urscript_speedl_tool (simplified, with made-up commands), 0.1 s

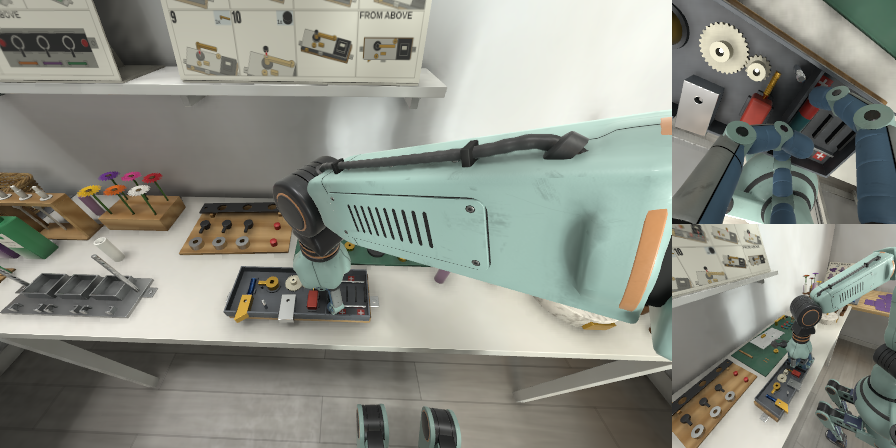R -23 415 223, 0 100 6, 100 0 -2, 41, tips 0 17 120, 32 15 149, -30 15 149. Base. Head 3 45. Camera 468, 0 71 70, 100 0 0

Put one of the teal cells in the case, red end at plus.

speedl(in_tool([0.004, -0.001, -0.008, 0.00, 0.00, 0.00]), a=5)
rq_move(209)
set_thumb([0.000, 0.001, -0.014])
set_index([0.000, 0.000, 0.000])
set_middle([0.000, 0.000, 0.000])
set_base([0.000, 0.000, 0.00])
set_head([0.00, 0.00])
